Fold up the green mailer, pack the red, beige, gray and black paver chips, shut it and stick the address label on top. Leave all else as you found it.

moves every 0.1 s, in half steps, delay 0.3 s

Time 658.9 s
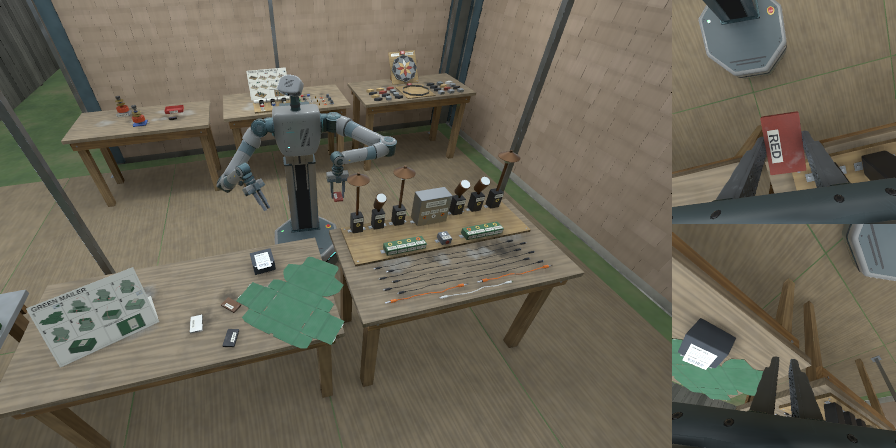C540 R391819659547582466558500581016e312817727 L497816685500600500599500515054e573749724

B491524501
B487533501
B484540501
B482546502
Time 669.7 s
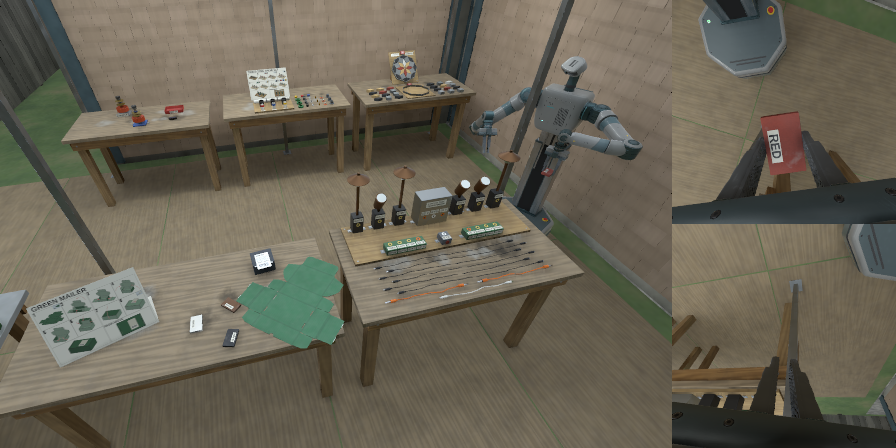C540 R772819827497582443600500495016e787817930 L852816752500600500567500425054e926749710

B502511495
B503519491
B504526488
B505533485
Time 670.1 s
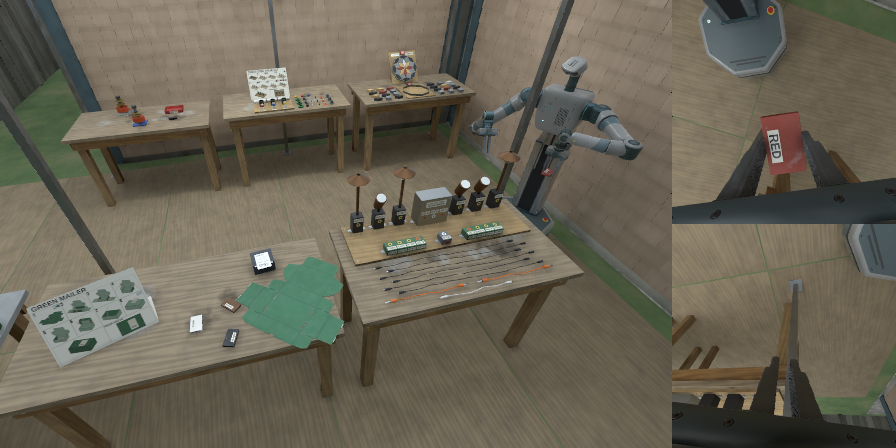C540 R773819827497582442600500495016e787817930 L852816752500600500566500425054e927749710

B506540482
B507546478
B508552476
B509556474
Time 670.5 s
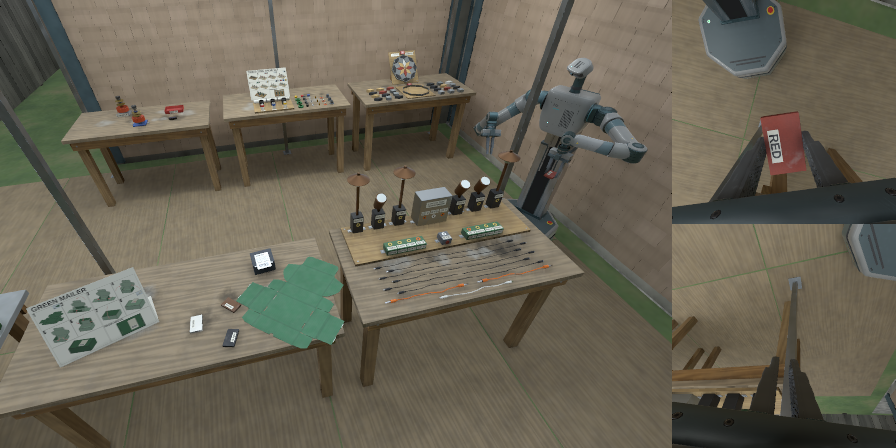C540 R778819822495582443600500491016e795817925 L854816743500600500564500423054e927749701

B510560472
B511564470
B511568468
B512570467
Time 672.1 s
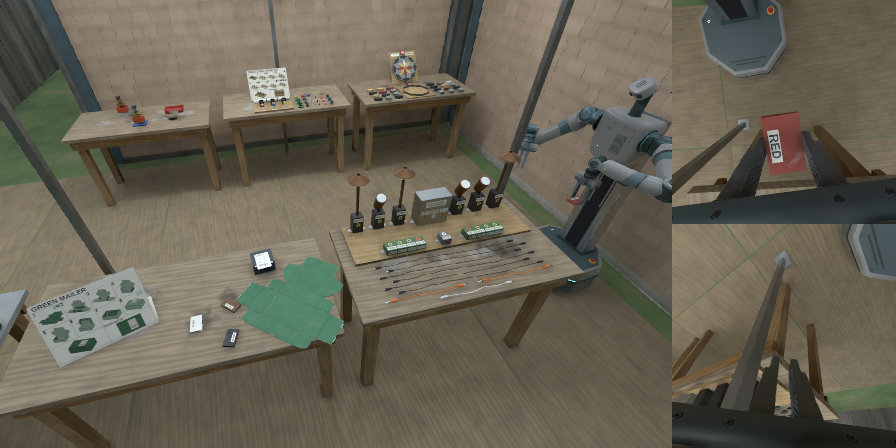C540 R814819770475582448590500457016e865817863 L858816671500600500533501405054e911749606

B505531485
B503524488
B502516492
B501509496
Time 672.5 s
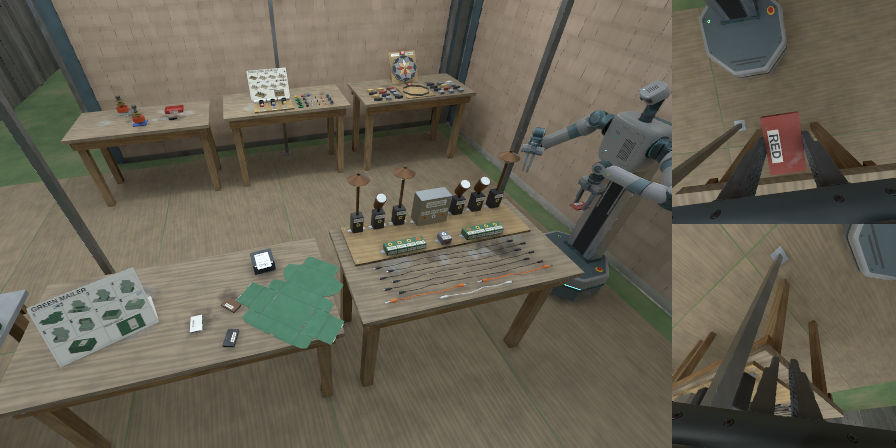C540 R818819761472582450588500452016e875817849 L856816658500600501527501404054e905749590

B501504498
B500504498
B499509496
B499515492
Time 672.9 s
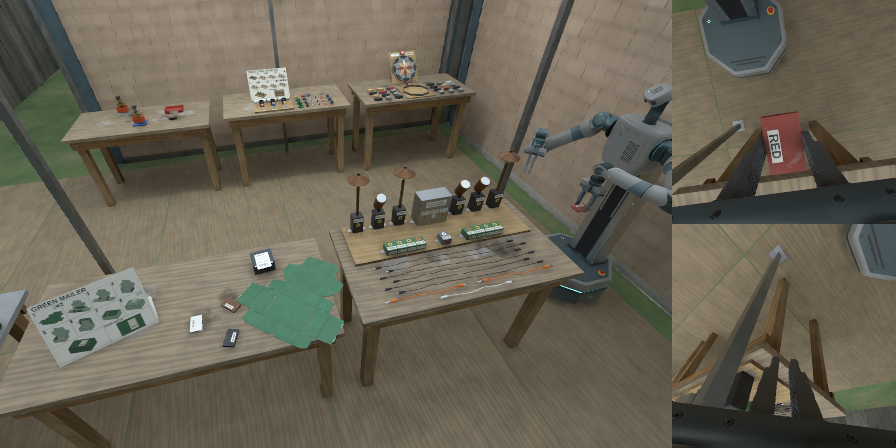C540 R819819758471582450587500450016e879817844 L856816654500600500525501403054e902749584

B499520489
B498525487
B498530485
B498535482
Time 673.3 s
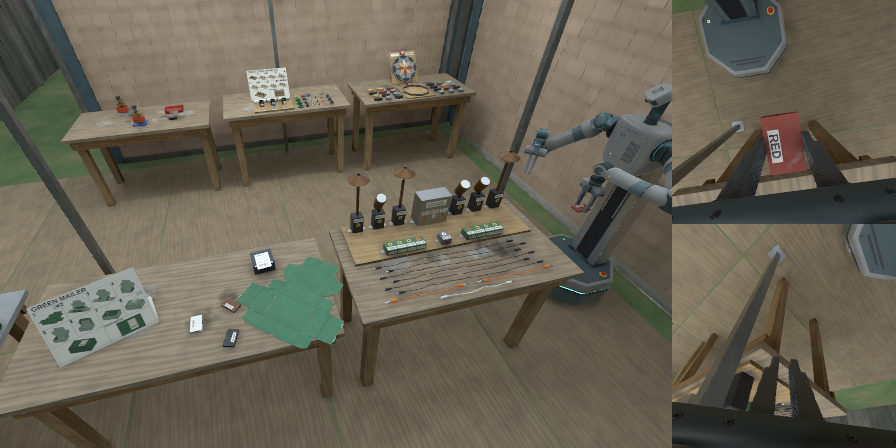C540 R821819757470582451586500449016e882817841 L855816653500600500523500403054e901749581

B498539479
B497543477
B497547475
B497551473
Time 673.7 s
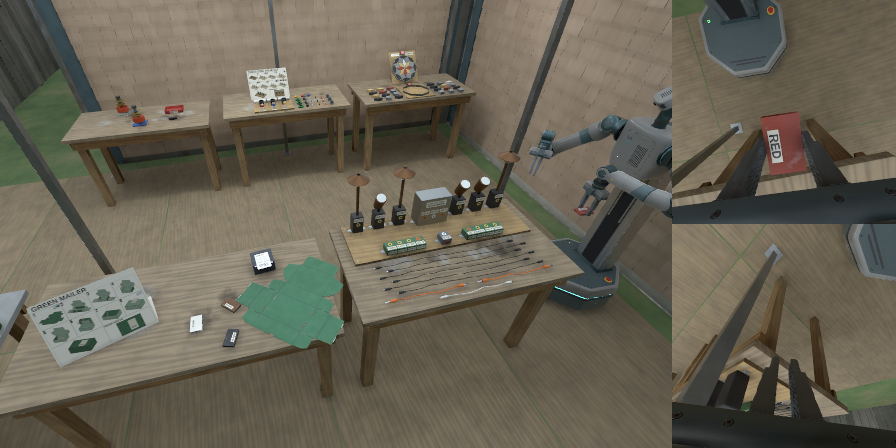C540 R826819751468582452583500445016e890817833 L856816645500600500519500402054e899749572

B497555471
B497559469
B497562467
B497565465
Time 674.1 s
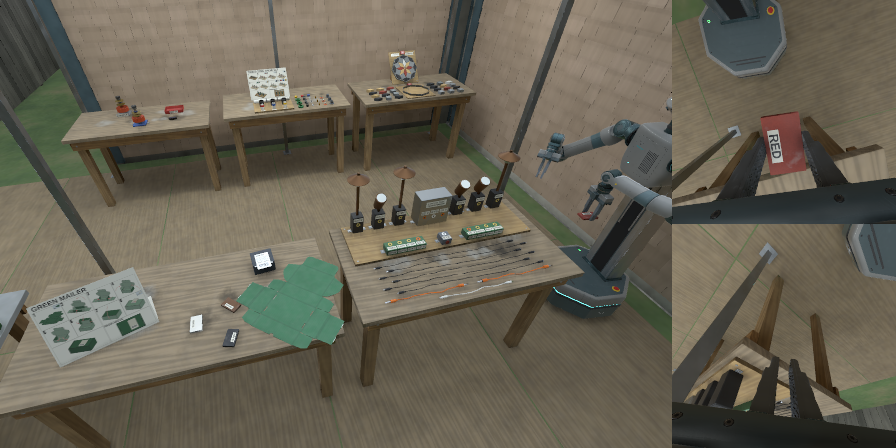C540 R834819741464582455579500438016e904817819 L856816634500600500511500401054e893749559

B497567464
B497569463
B497571462
B497573461
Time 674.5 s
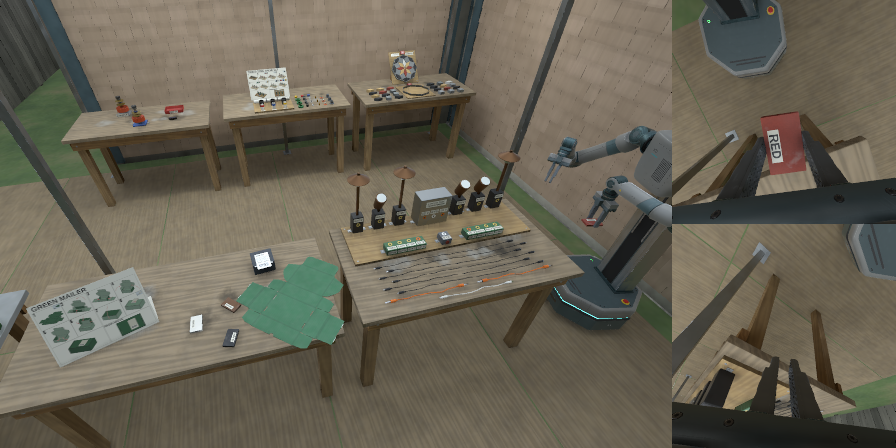C540 R843819728460582459572500431016e920817799 L854816619500600500501500400054e883749541

B497575461
B497576461
B497576460
B497575459
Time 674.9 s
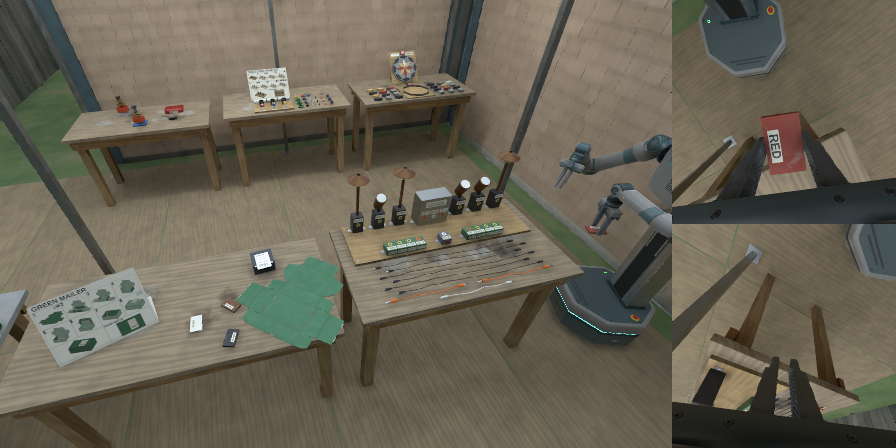C540 R852819712455582464564500423016e936817775 L850816603500600500489500401054e870749522

B497575460
B496575460
B496574461
B497573461
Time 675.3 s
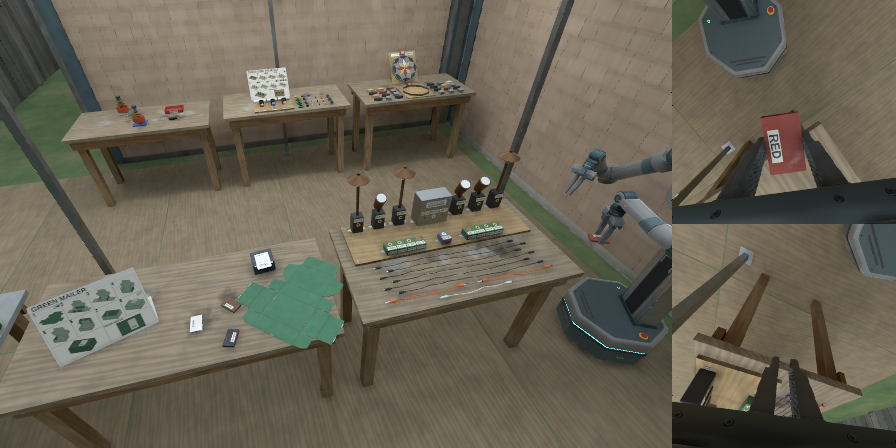C540 R859819694451582469554500416016e950817746 L844816586500600500478500403054e855749504

B497571463
B497569463
B497567465
B497565466
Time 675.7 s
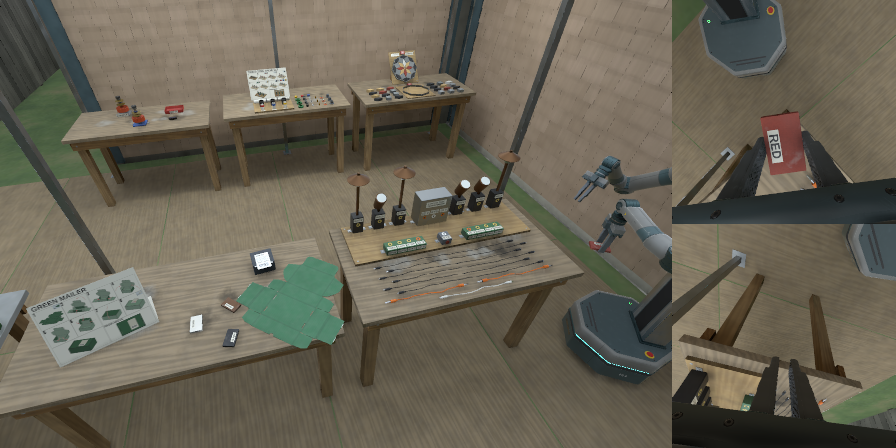C540 R863819678448582474545500411016e960817717 L837816572500600500468500405054e837749487

B497561467
B497558469
B497554471
B497551473
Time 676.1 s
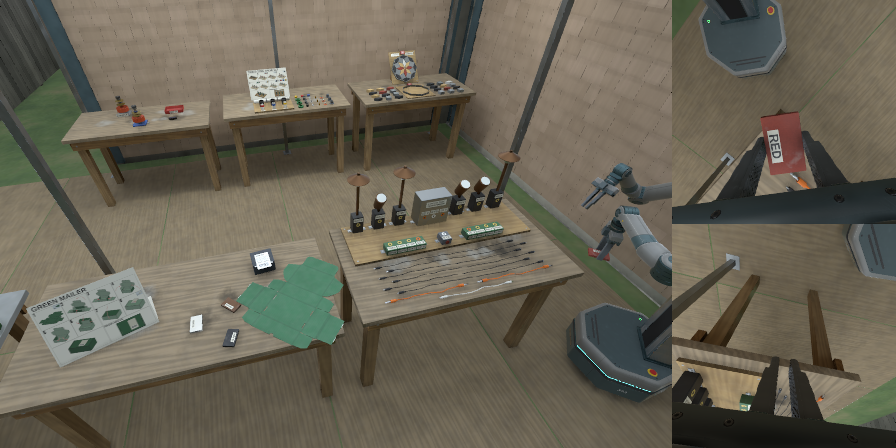C540 R866819662446582480535500406016e966817690 L828816559500600500458500409054e819749474

B498547475
B498543477
B498538480
B498533482
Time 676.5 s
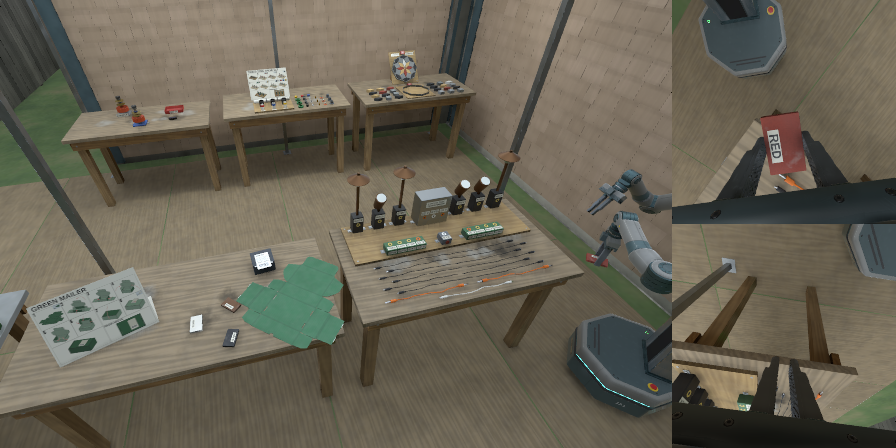C540 R867819648445582485527500404016e970817667 L820816549500600501450500413054e804749465

B498528485
B498524487
B498519490
B499514493
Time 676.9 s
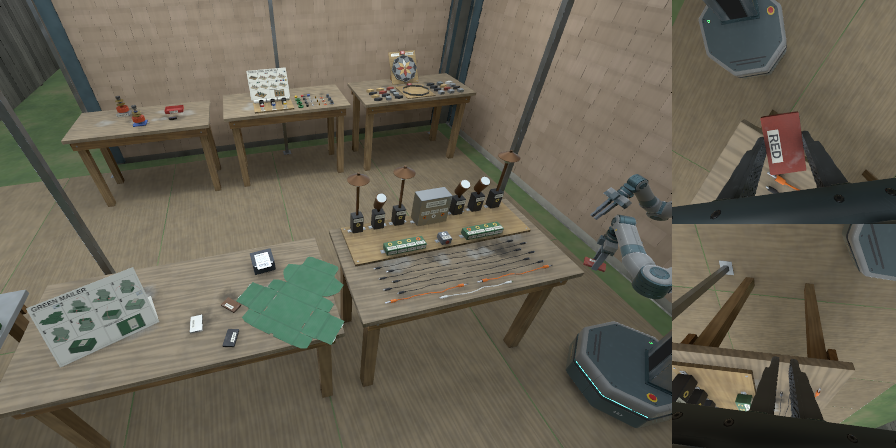C540 R866819637444582489520500402016e970817651 L813816542500600501444501417054e793749460

B500508496
B500504498
B500504497
B500509494
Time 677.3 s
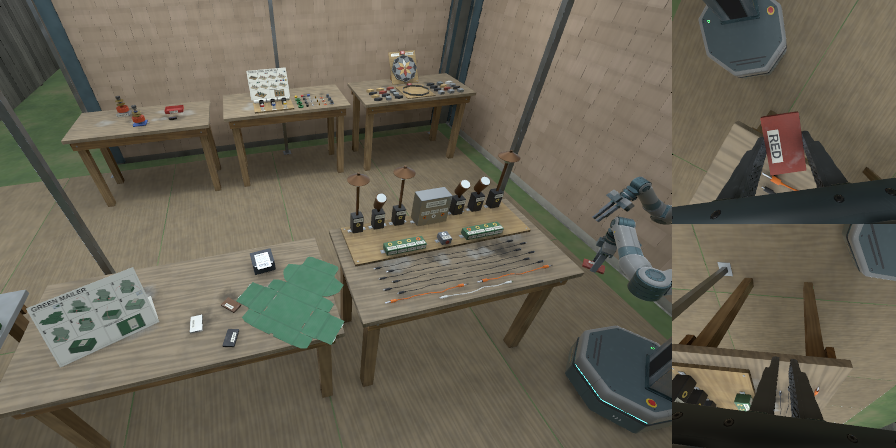C540 R866819632443582490517500402016e971817642 L811816538500600501442501419054e787749457

B500517489
B500525485
B500532481
B501539477
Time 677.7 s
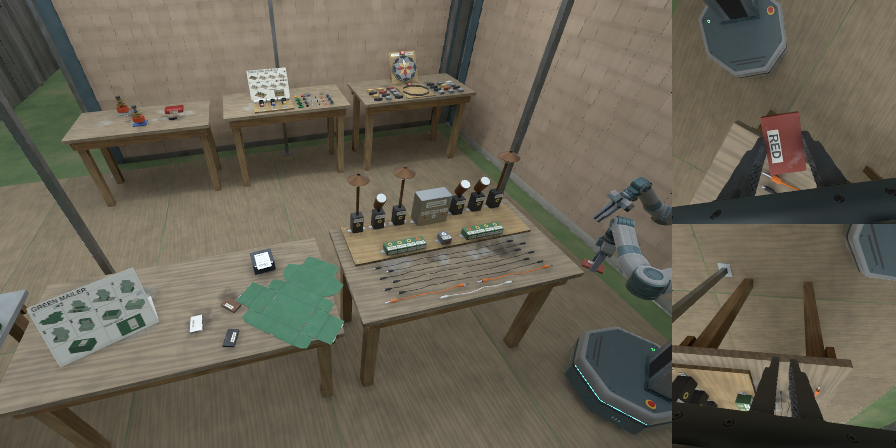C540 R867819632443582491516500401016e971817640 L810816539500600500441500419054e785749457

B501545472
B501550469
B502554466
B502559463
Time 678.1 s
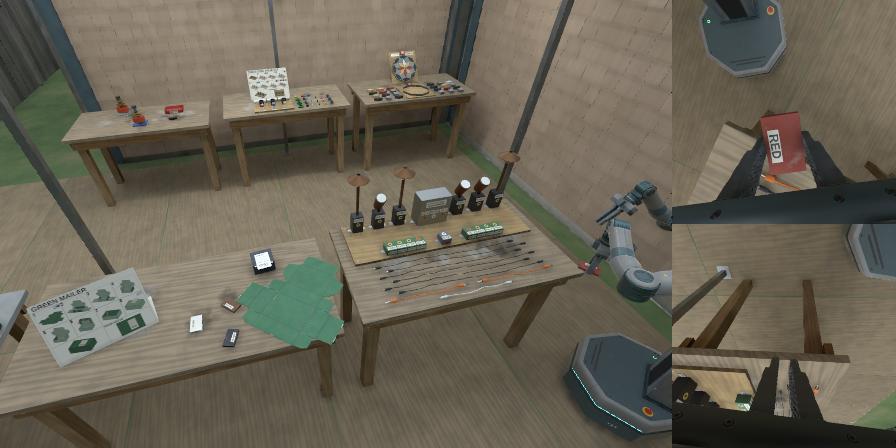C540 R866819624443582494510500401016e970817628 L803816535500600500436500423054e775749455

B502564460
B502567458
B503570457
B503571456
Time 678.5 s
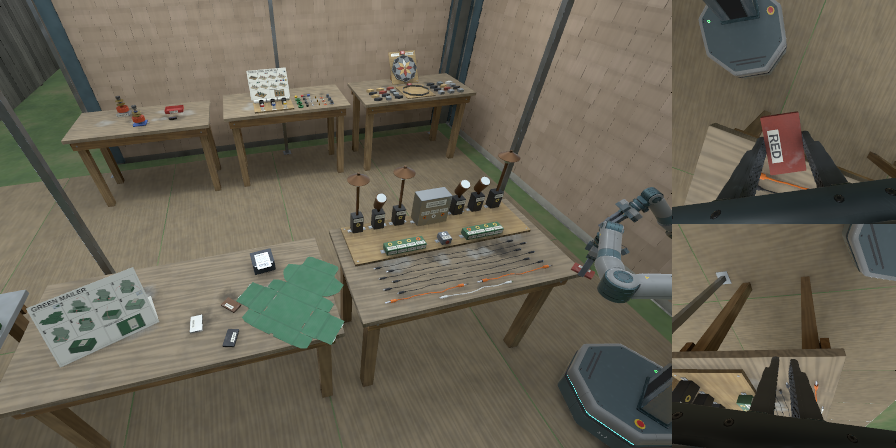C540 R864819613442582500500500400016e968817606 L792816530500600500428500430054e756749454

B503573455
B503573454
B503573454
B503572455
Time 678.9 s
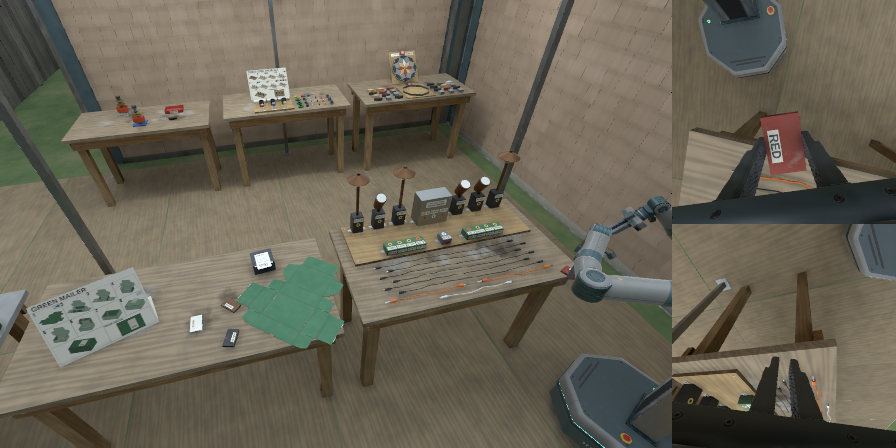C540 R860819600443582507488500401016e962817578 L779816526500600500421500439054e732749455

B503571456
B503568458
B502565460
B502561462
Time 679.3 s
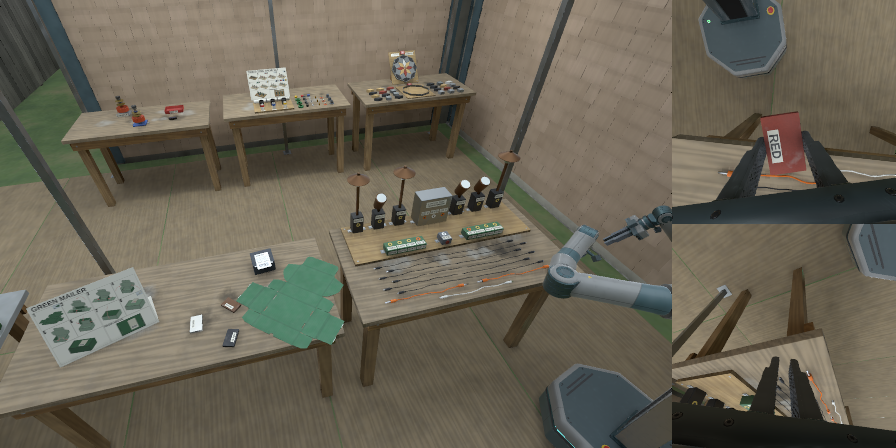C540 R852819584445582516473500404016e952817551 L762816523500600500412500452054e707749460

B502557464
B501552467
B501547471
B501541475
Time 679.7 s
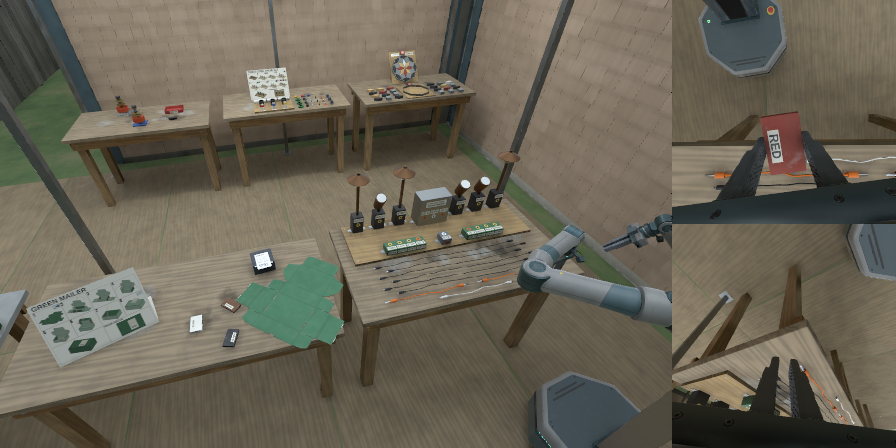C540 R845819573447582522462500408016e939817527 L747816523500600500407501462054e686749467

B501534479
B500527483
B500520487
B500513491
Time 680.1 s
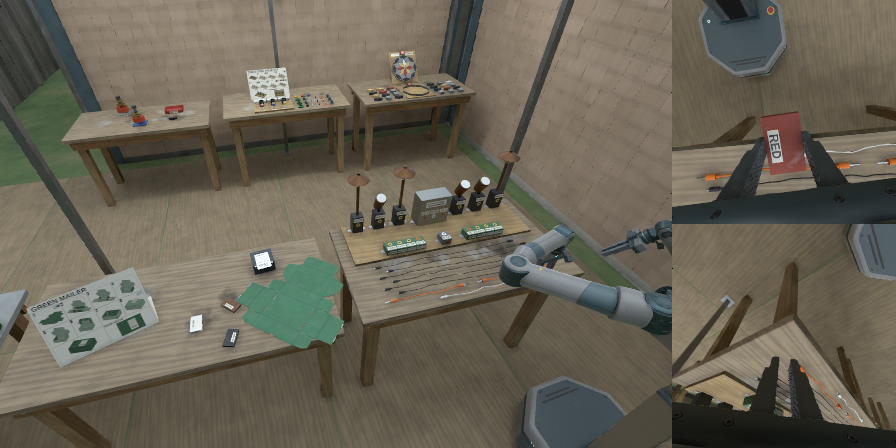C540 R839819565449582527454500411016e928817511 L737816524500600500404501470054e670749473

B500506496
B500503499
B500505500
B499509499
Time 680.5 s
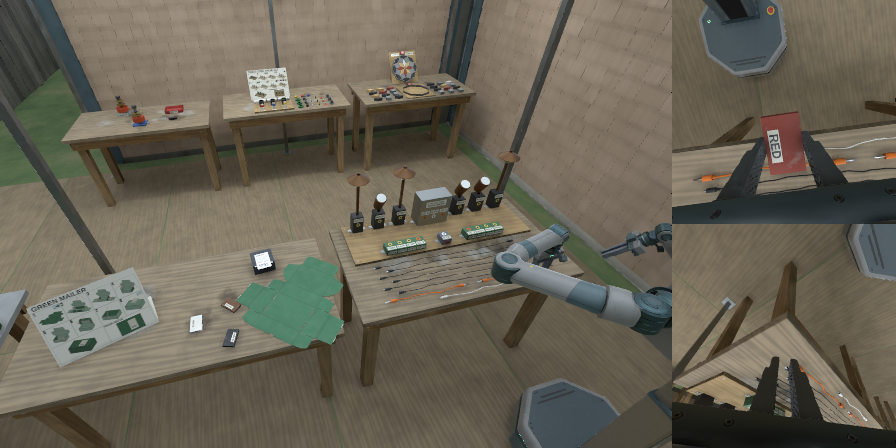C540 R836819562450582528451500413016e923817504 L734816525501600500404501474054e664749477

B498513498
B498518498
B498522497
B497526497
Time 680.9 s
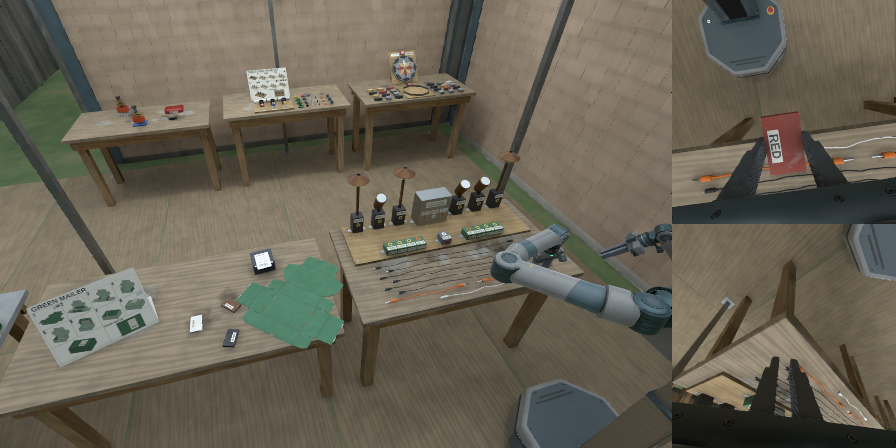C540 R836819562450582528451500413016e921817503 L733816525500600500403500474054e662749477

B497529496
B497533496
B496536495
B496540495
